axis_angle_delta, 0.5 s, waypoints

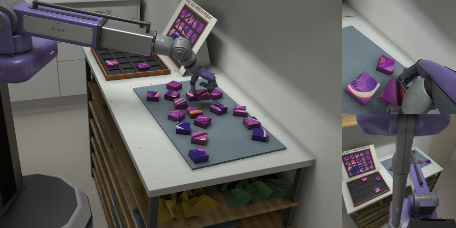R 783 123 65, 0 0 -100, 86 52 0, 45, tips 16 17 122, 23 78 123, 6 77 123, -8 28 66, -17 31 57. Base. Camera 916 -1380 827, -15 85 -50, 98 20 5

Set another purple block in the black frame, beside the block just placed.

position: -0.1 0.1 0.8; rotation: 0.13 -0.25 -0.96 0.8; gripper: 3.1; thumb: 0.0 2.0 -0.5; index: -0.1 -0.6 -0.1; middle: 0.0 -1.5 -0.4; ring: 0.0 0.1 -0.3; little: 0.0 0.1 0.0
base: 0.0 0.1 0.0
